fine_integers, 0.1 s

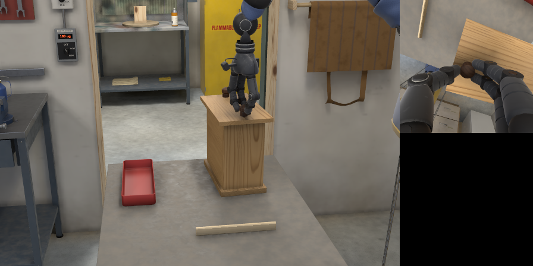R 653 -93 308, -1 1 -100, 51 -86 -2, 19, tips 0 -22 176, 15 20 177, -15 19 178. Base. Camera 668 1509 797, 8 -94 -34, -100 -8 -1
65303,-9288,30820,-30125,-8352,81,1920,0,-2199,17647,1517,1995,17749,-1517,1947,17759,0,0,0

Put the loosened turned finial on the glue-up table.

65173,-9383,31102,-27711,-14455,-29,395,0,-1269,17322,1517,1534,17588,-1517,1405,17573,11,19,3
